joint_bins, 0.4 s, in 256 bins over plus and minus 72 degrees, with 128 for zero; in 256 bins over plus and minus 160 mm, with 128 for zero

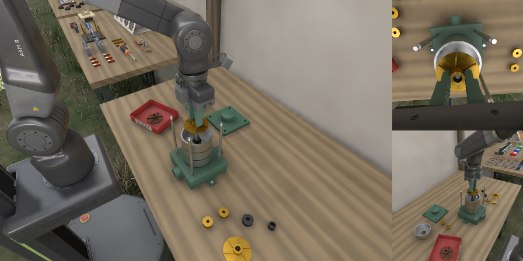R joints 17 21 98 0 61 -17, 423 -176 209, 0 0 -100, 1 -100 0, 21. Torso joints 433. Camera 206 -574 604, 34 63 -70, 86 -51 -4

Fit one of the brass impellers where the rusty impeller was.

128 129 129 128 125 128 0 128
